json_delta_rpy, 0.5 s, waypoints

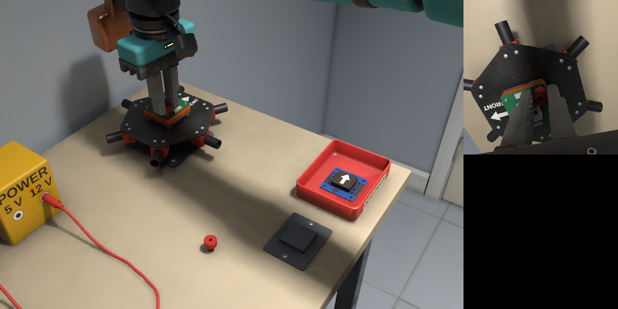R 843 -66 899, 0 0 -100, 11 99 0, 16. Camera 372 392 1329, 46 -61 -64, -81 -58 -2

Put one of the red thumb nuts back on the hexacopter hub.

{"arm": {"position": {"x": 0.8, "y": -0.3, "z": -1.4}, "rotation": {"roll": -0.1, "pitch": 0.0, "yaw": -72.3}, "grip": 0.11}}
